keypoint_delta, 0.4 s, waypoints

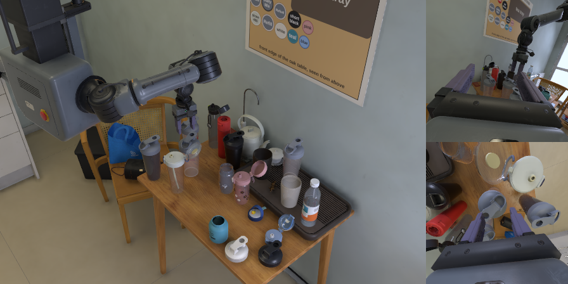R -141 1132 1534, 0 100 0, -87 0 -49, 56. L -482 1056 1663, 98 -17 8, 8 0 -100, 94. Base. Camera 1410, -1 62 78, 100 2 0

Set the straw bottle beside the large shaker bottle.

R492487484454501535545501464 L500500500
